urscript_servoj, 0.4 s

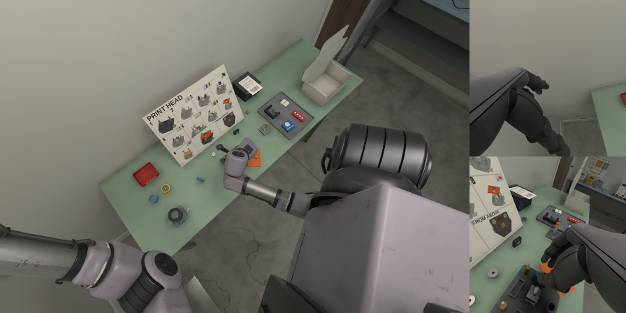R joints -18 -1 101 -43 -83 119, 306 -391 960, 28 -12 -95, -32 -95 2, 17, tips 15 31 124, 22 63 126, 5 62 125, -12 42 57, -28 40 52. L joints 49 -22 96 -23 -107 -2, 607 140 1349, 0 0 -100, -100 0 0, 96, tips 15 12 123, 26 -105 124, 5 -106 125, -16 -106 122, -40 -102 103. Torso joints 756. Base. Head -66 68. Camera 183 -52 1764, 15 -34 -93, -92 -40 0
servoj([-0.3116, -0.0155, 1.7714, -0.7452, -1.4543, 2.0808]) # right
rq_move(210) # right
set_thumb([0.015, 0.031, 0.124]) # right
set_index([0.022, 0.063, 0.126]) # right
set_middle([0.005, 0.062, 0.125]) # right
set_ring([-0.012, 0.042, 0.057]) # right
set_little([-0.028, 0.040, 0.052]) # right
servoj([0.8526, -0.3876, 1.6693, -0.3960, -1.8683, -0.0387]) # left
rq_move(0) # left
set_thumb([0.015, 0.012, 0.123]) # left
set_index([0.026, -0.105, 0.124]) # left
set_middle([0.005, -0.106, 0.125]) # left
set_ring([-0.016, -0.106, 0.122]) # left
set_little([-0.040, -0.102, 0.103]) # left
set_torso([0.756])
set_base([0.000, 0.000, 0.0000])
set_head([-1.1583, 1.1854])

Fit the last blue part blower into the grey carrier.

servoj([-0.3670, -0.0046, 1.9066, -0.6096, -1.2092, 1.4027]) # right
set_index([0.021, 0.063, 0.126]) # right
set_middle([0.005, 0.063, 0.125]) # right
set_ring([-0.012, 0.040, 0.065]) # right
set_little([-0.027, 0.038, 0.059]) # right
set_base([0.000, 0.000, -0.0001])
